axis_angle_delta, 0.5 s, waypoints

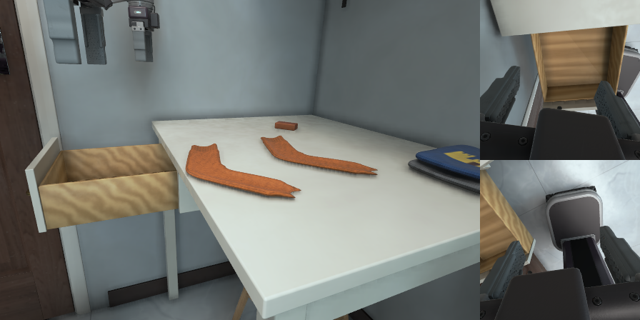R 340 64 983, 0 0 -100, 0 -100 0, 94. L 349 479 992, 0 0 -100, 0 -100 0, 94. Base. Camera 511 -400 975, 13 94 -32, 99 -13 3

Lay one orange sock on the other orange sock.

right position: 0.5 -0.1 -0.2; rotation: 0.23 0.97 -0.01 0.3
left position: 0.4 -0.1 -0.1; rotation: 0.16 0.99 -0.02 0.3
base: 11.7 -0.8 6.7
